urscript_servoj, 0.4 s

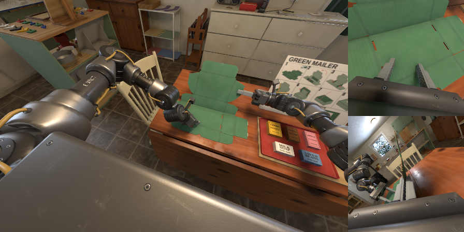R joints 68 32 -82 53 -15 61 84, 687 -148 883, 12 99 -5, 89 -13 -44, 3. L joints 85 22 -115 119 -37 -49 131, 508 44 768, 54 -38 -75, -58 -82 0, 56. Torso joints 634. Base. Head 20 55. Camera 115 26 1320, 55 20 -81, 34 -94 0
servoj([1.1825, 0.5598, -1.4362, 0.9228, -0.2610, 1.0640, 1.4714]) # right
rq_move(248) # right
servoj([1.4870, 0.3902, -1.9989, 2.0701, -0.6461, -0.8551, 2.2857]) # left
rq_move(126) # left
set_torso([0.634])
set_base([0.000, 0.000, 0.0000])
set_head([0.3510, 0.9519])

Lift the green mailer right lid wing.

servoj([1.1913, 0.5354, -1.4490, 0.8740, -0.2772, 1.0791, 1.4899]) # right
rq_move(200) # right
servoj([1.4679, 0.3823, -2.0079, 2.0334, -0.6344, -0.8240, 2.2594]) # left
set_torso([0.633])
set_base([0.000, 0.000, -0.0001])
